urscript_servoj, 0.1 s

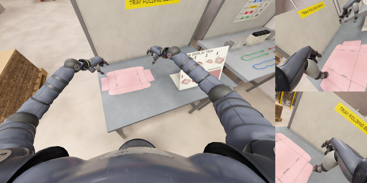R joints 56 29 -54 74 52 -37 10, 728 -113 233, 30 25 -92, 83 40 38, 52, tips 15 1 125, 15 92 126, 6 44 74, -10 40 66, -21 39 60. L joints 36 45 -36 93 61 -43 2, 639 221 217, 25 -25 -93, -85 40 -34, 40, tips 15 -10 125, 15 -85 128, 6 -44 73, -10 -40 65, -21 -39 59. Torso joints 804. Base. Camera 120 -2 702, 54 -1 -84, -2 -100 0
servoj([0.9688, 0.5093, -0.9425, 1.2929, 0.9160, -0.6449, 0.1809]) # right
rq_move(118) # right
set_thumb([0.015, 0.001, 0.125]) # right
set_index([0.015, 0.092, 0.126]) # right
set_middle([0.006, 0.044, 0.074]) # right
set_ring([-0.010, 0.040, 0.066]) # right
set_little([-0.021, 0.039, 0.060]) # right
servoj([0.6370, 0.7876, -0.6317, 1.6211, 1.0588, -0.7509, 0.0283]) # left
rq_move(149) # left
set_thumb([0.015, -0.010, 0.125]) # left
set_index([0.015, -0.085, 0.128]) # left
set_middle([0.006, -0.044, 0.073]) # left
set_ring([-0.010, -0.040, 0.065]) # left
set_little([-0.021, -0.039, 0.059]) # left
set_torso([0.804])
set_base([0.000, 0.000, 0.0000])

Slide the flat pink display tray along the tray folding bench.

servoj([1.0510, 0.4057, -1.0115, 1.0545, 1.1481, -0.6137, -0.1613]) # right
rq_move(158) # right
set_thumb([0.015, 0.016, 0.125]) # right
set_index([0.016, 0.076, 0.126]) # right
set_middle([0.006, 0.044, 0.072]) # right
set_ring([-0.010, 0.040, 0.064]) # right
set_little([-0.021, 0.039, 0.058]) # right
servoj([0.7157, 0.7661, -0.6792, 1.4707, 1.2395, -0.7389, -0.2915]) # left
rq_move(142) # left
set_thumb([0.015, -0.014, 0.124]) # left
set_index([0.015, -0.087, 0.128]) # left
set_middle([0.006, -0.043, 0.073]) # left
set_ring([-0.010, -0.040, 0.064]) # left
set_base([0.000, 0.000, -0.0003])
